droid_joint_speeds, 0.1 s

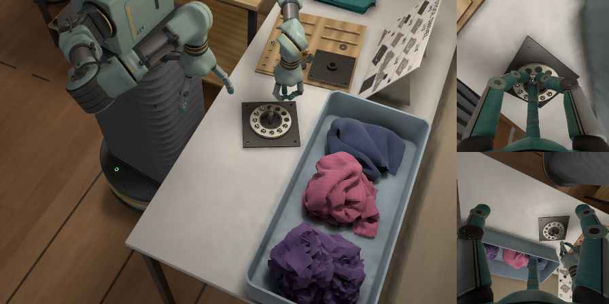R joints 116 38 -86 102 -114 132 110, 444 -182 1116, 0 0 -100, 0 100 0, 142, tips 0 -82 147, 71 41 147, -71 41 147. L joints 89 22 -91 80 -125 107 34, 567 103 881, -1 0 -100, 98 17 -1, 13, tips 0 14 147, 14 -8 146, -11 -7 146. Torso joints 312. Base. Camera 1000 -848 2110, -32 45 -83, 83 55 -2

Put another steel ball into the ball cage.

[0.00, 0.00, 0.00, 0.00, 0.00, 0.00, 0.00, 0.00, 0.000, 0.000, 0.000, 0.000, 0.000, 0.000, 0.000, 0.000, 0.000, -0.20, -0.29, -0.03, -0.53, -0.03, -0.21, -0.13, 1.00, 0.000, 0.000, 0.000, 0.000, 0.000, 0.000, 0.000, 0.000, 0.000, 0.000, 0.000, 0.000, 0.00]
